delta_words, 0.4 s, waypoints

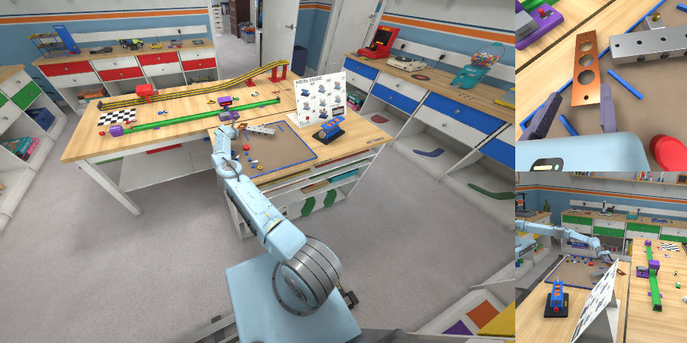R -122 641 902, 30 51 81, 95 -11 -28, 61. Base. Camera 699, 0 75 66, 100 0 0

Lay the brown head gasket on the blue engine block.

R down 21 away 4 tipnear 1 cw 1 B500500500
